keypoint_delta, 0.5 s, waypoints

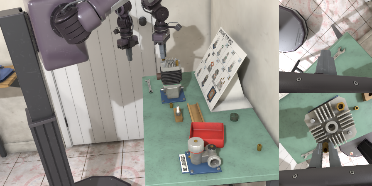R 56 540 1387, 0 100 0, -37 0 -93, 12. L -123 605 1561, 0 100 0, 78 0 63, 0. Base. Camera 755, -5 47 88, 99 11 0

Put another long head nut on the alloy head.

R500505500507500474492500525 L500500500504500503497500497 B500500500
